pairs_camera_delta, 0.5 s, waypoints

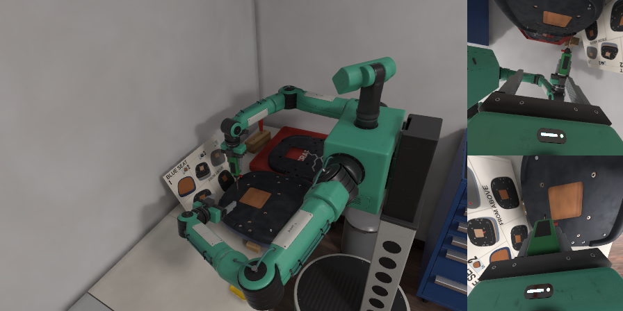R 8 48 1490, 9 81 58, 86 23 -46, 42. L -42 177 1241, 54 -28 79, -84 -24 49, 90. Base. Camera 1877, -10 -82 -56

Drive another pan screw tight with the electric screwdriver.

R: position x=-59 y=+58 z=-77 rotation rx=-0.3 ry=-0.6 rz=-0.6 grip=-10 | L: position x=+0 y=+0 z=+0 | base forward=+0 left=+0 turn_left=+0.0
